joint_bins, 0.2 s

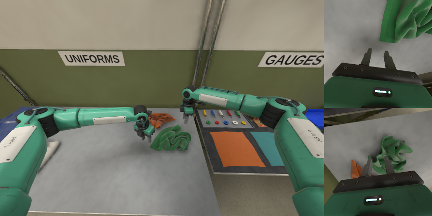R joints 86 30 -96 80 92 -84 -41, 656 -159 937, -10 1 -100, -100 -2 10, 36. L joints 80 33 -97 106 -99 78 45, 525 95 899, -4 -5 -100, -47 -88 6, 38. Torso joints 675. Base. Head 0 40. Camera 141 0 1476, 76 0 -65, 0 -100 0

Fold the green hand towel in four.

121 105 130 87 131 125 130 83 124 120 127 118 125 124 129 87 128 128 128 128 128 128
